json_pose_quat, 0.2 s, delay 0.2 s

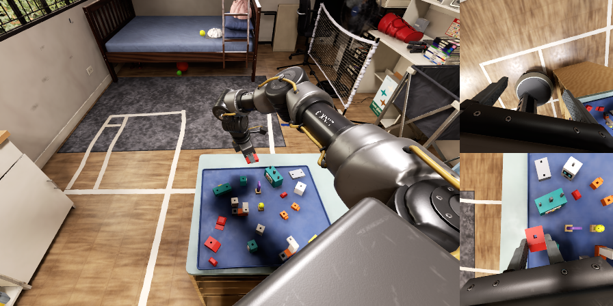R 576 -459 126, -11 -32 -94, -95 32 0, 33. L 399 320 299, 0 -1 -100, 48 -88 1, 110. Base. Camera 117 -45 778, 58 -39 -72, -56 -83 0
{"right": {"position": [0.576, -0.459, 0.126], "rotation": [0.142, 0.575, -0.799, 0.100], "gripper": 0.033}, "left": {"position": [0.399, 0.320, 0.299], "rotation": [0.004, 0.969, 0.245, -0.001], "gripper": 0.110}, "base": [0.000, 0.000, 0.000]}

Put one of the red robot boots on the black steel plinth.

{"right": {"position": [0.575, -0.459, 0.126], "rotation": [0.141, 0.574, -0.801, 0.100], "gripper": 0.001}, "left": {"position": [0.400, 0.319, 0.299]}, "base": [0.000, 0.000, -0.135]}
